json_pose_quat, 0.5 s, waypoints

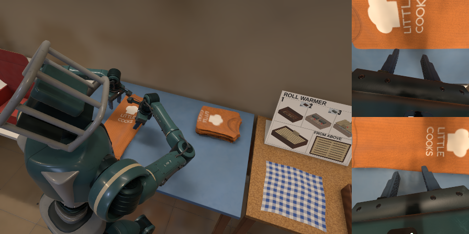R 407 143 895, -19 40 -90, 80 60 9, 50. L 419 327 901, -3 16 -99, -99 -12 1, 51. Base. Camera -97 -515 1808, 54 42 -73, 65 -76 4
{"right": {"position": [0.407, 0.143, 0.895], "rotation": [0.176, -0.427, -0.876, -0.140], "gripper": 0.050}, "left": {"position": [0.419, 0.327, 0.901], "rotation": [0.053, -0.745, 0.662, 0.064], "gripper": 0.051}, "base": [0.000, 0.000, 0.000]}

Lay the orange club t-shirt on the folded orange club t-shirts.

{"right": {"position": [0.432, 0.175, 0.870], "rotation": [0.204, -0.531, -0.811, -0.135]}, "left": {"position": [0.386, 0.330, 0.873], "rotation": [0.053, -0.821, 0.564, 0.067]}}
